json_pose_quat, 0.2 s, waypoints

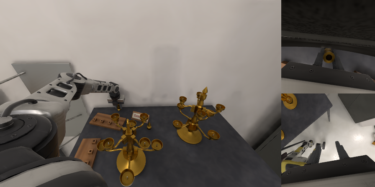R 334 -299 368, 19 7 -98, 34 -94 0, 47. L 466 609 26, 21 16 -97, 60 -80 0, 26. Base. Head 42 33. Camera 106 60 559, 62 56 -54, 67 -74 0
{"right": {"position": [0.334, -0.299, 0.368], "rotation": [0.018, -0.980, -0.174, -0.098], "gripper": 0.047}, "left": {"position": [0.466, 0.609, 0.026], "rotation": [0.042, -0.940, -0.316, -0.125], "gripper": 0.026}, "base": [0.000, 0.000, 0.000], "head": [0.733, 0.573]}

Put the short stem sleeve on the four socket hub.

{"right": {"position": [0.334, -0.299, 0.369]}, "left": {"position": [0.466, 0.609, 0.036], "rotation": [0.043, -0.940, -0.316, -0.125], "gripper": 0.000}}
